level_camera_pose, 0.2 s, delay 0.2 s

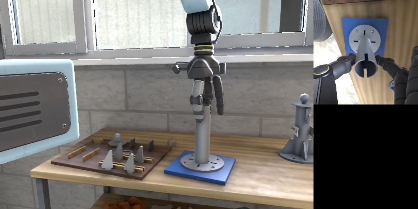R 140 167 746, -1 100 -6, 48 5 88, 37, tips 0 -32 175, 30 108 170, 0 29 178, -30 95 175. Camera 340, 0 18 98, 100 2 0
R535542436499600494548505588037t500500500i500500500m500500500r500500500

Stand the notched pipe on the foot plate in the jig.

R534542434502600500545500589023t500528490m500458481
